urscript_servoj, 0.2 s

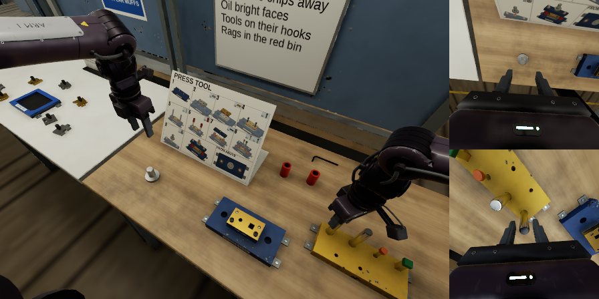R joints 103 55 -120 114 -70 -1 116, 421 -249 109, 0 0 -100, -51 86 0, 36. L joints 123 42 -137 81 -71 27 104, 554 348 222, 0 0 -100, -34 -94 0, 49. Torso joints 799. Base. Camera 134 14 667, 65 12 -75, 18 -98 0
servoj([1.8014, 0.9648, -2.0867, 1.9837, -1.2192, -0.0091, 2.0242]) # right
rq_move(172) # right
servoj([2.1515, 0.7383, -2.3884, 1.4138, -1.2366, 0.4720, 1.8072]) # left
rq_move(141) # left
set_torso([0.799])
set_base([0.000, 0.000, 0.0000])

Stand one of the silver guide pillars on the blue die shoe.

servoj([1.7843, 0.9634, -2.0915, 1.9817, -1.2030, -0.0275, 2.0234]) # right
servoj([2.1532, 0.7404, -2.3882, 1.4175, -1.2372, 0.4705, 1.8083]) # left
set_base([0.000, 0.000, -0.0002])
